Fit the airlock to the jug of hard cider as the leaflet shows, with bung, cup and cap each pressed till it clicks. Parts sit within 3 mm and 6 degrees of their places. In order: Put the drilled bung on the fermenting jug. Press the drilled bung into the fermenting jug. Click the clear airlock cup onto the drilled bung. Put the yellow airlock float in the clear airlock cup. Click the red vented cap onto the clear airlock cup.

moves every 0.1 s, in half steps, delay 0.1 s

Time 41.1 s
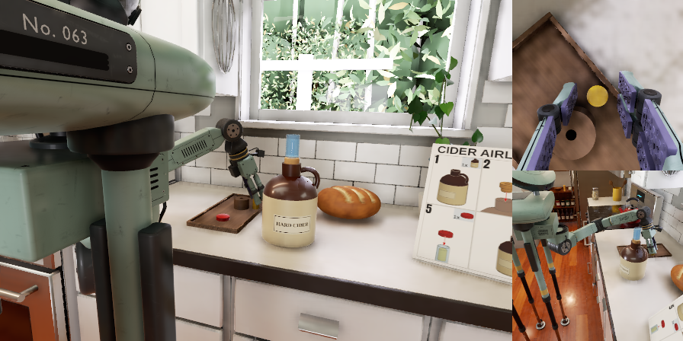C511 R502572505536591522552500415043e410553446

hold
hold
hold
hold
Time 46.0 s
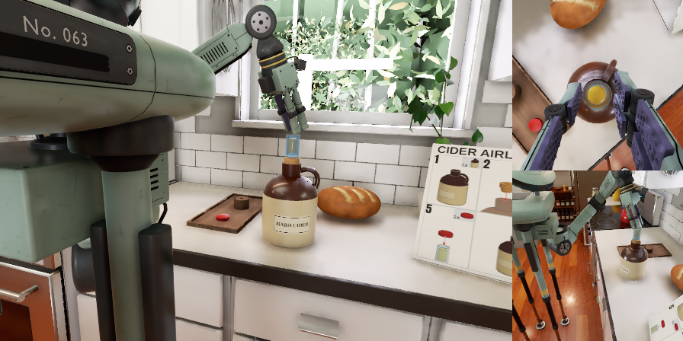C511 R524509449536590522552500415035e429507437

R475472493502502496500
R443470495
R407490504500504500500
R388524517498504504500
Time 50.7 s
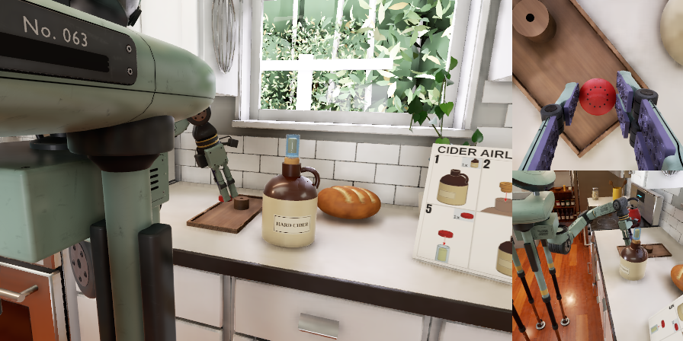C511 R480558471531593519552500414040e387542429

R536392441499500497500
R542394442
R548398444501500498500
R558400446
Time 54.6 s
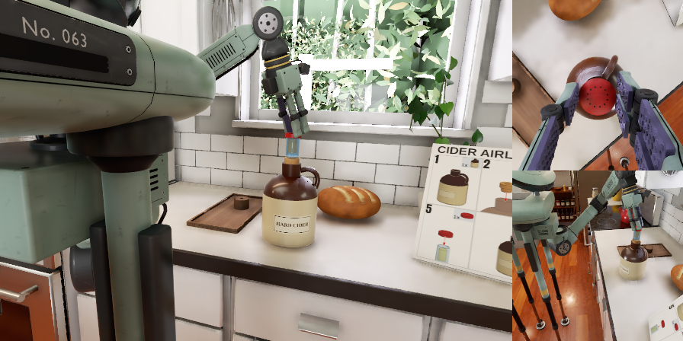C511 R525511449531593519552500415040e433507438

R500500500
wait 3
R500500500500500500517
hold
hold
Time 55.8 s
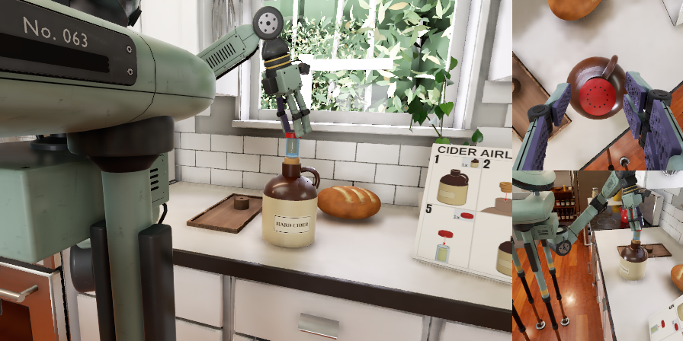C511 R525511449531593519552500415057e433507438

R457458473507500490500
R424462454508500486500
R406474445509500484500
R407486447508500486500
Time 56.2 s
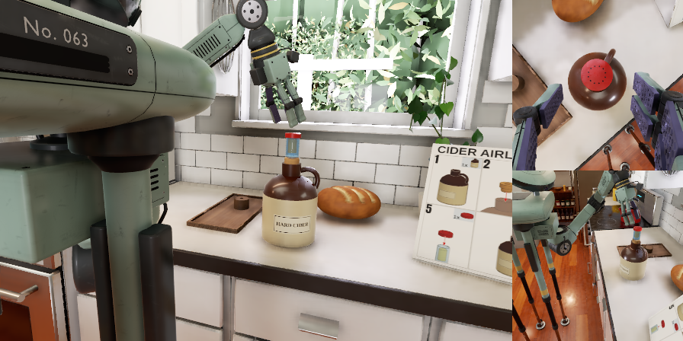C511 R517504444537590523552500415078e425507435

R430494459506500492500
R464500478502500496500
hold
hold
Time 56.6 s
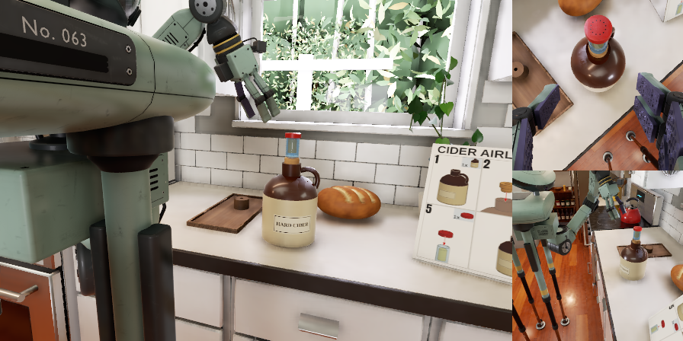C511 R502502436544586527552500415080e411512432

hold
hold
hold
hold
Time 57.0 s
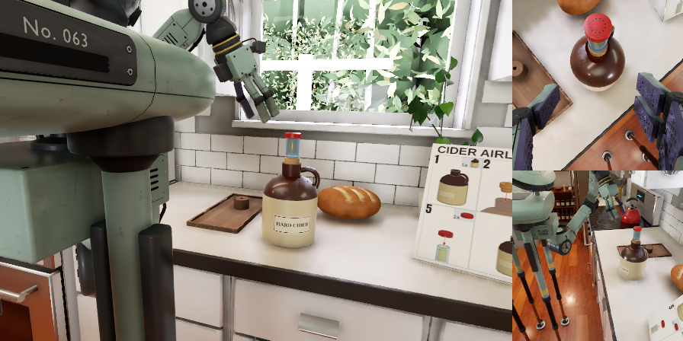C511 R502503436543586527552500415080e411512433

hold
hold
hold
hold
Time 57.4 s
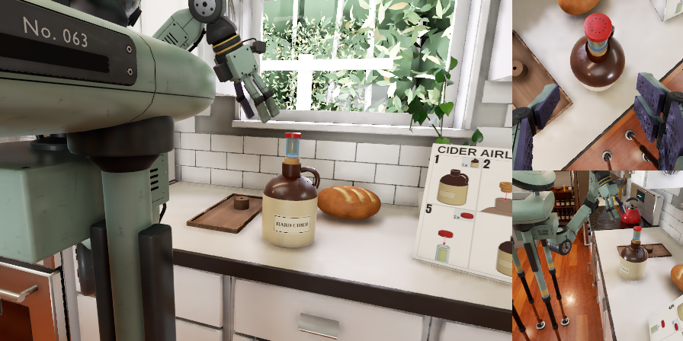C511 R502503436543586527552500415080e411512433

hold
hold
hold
hold
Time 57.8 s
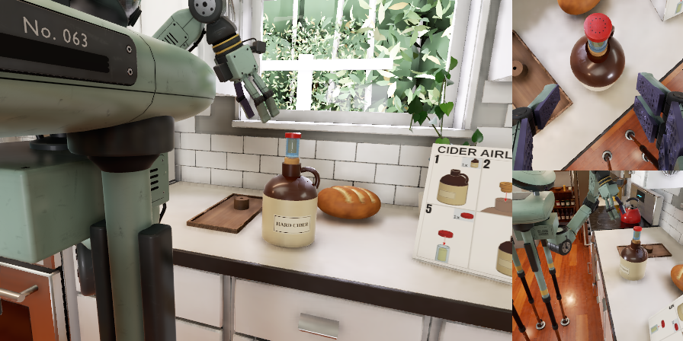C511 R502503436543586527552500415080e411512433

done
